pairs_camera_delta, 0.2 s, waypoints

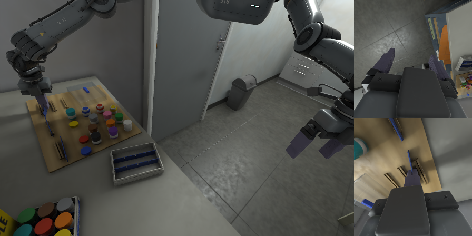R -583 -56 722, -14 76 63, -90 17 -40, 1. L 351 89 433, -14 76 63, -99 -5 -16, 94. Base. Camera 527, 14 -76 -63

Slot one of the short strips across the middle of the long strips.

R: position x=+0 y=+0 z=+0 rotation rx=-0.4 ry=-0.3 rz=-0.1 grip=-1 | L: position x=+0 y=+0 z=+0 | base forward=+0 left=+0 turn_left=+0.0
